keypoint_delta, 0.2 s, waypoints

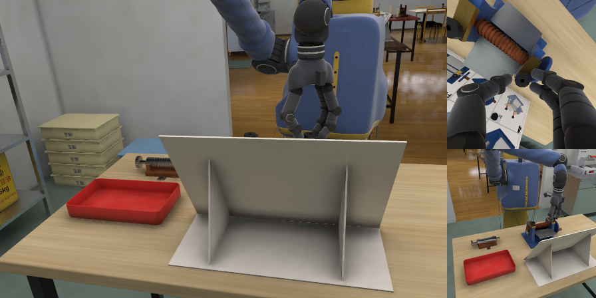R 189 315 853, 0 100 -1, 94 0 34, 36, tips 0 -30 176, 15 28 178, -15 28 178. Camera 492, -3 38 93, 100 7 0

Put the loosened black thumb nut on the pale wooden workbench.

R500501500501500524498500477t500500500i500501500m500500500
